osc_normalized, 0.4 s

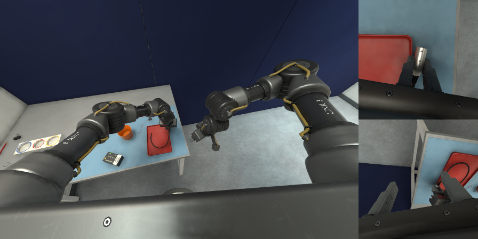R 424 -126 1019, 27 15 -95, -51 86 -1, 82. L 595 33 862, 31 -3 -95, -9 -100 0, 17. Base. Camera 124 -5 1588, 59 -4 -81, -6 -100 0

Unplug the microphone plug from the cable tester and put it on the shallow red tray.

[0.000, 0.000, 0.000, 0.000, 0.000, 0.000, -0.49, 0.002, 0.134, -0.018, -0.004, -0.009, 0.359, 1.00, 0.000, 0.000, 0.000]
